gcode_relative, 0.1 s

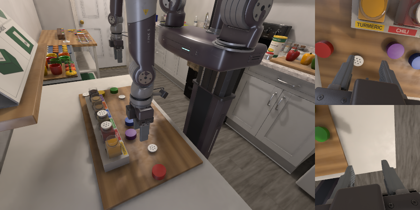R 265 -438 163, 0 0 -100, 0 -100 0, 56. L 365 160 104, 0 0 -100, -5 -100 0, 53. Base. Camera 525 525 495, -43 -71 -57, -88 47 7

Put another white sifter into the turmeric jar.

T2 G91 G1 X-10.7 Y6.6 Z-10.9 A-0.1 B0.0 C0.8 S52.7
